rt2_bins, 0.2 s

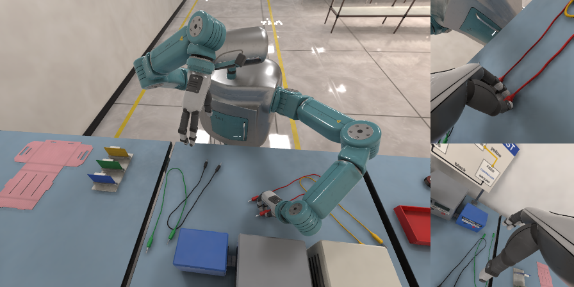R 494 45 1189, 0 0 -100, 100 0 0, 96, tips 15 -12 123, 21 106 124, 4 106 125. L 500 282 837, 10 -10 -99, 68 73 0, 9, tips 15 -34 125, 21 -57 126, 4 -58 126. Base. Camera 810 245 1556, -57 -29 -77, -41 91 -4

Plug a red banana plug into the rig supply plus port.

0 128 128 128 128 128 128 0 128 128 128 128 128 128 128 128 128 127 130 147 128 128 132 255 128 122 125 128 132 126 128 130 127 128 128 128
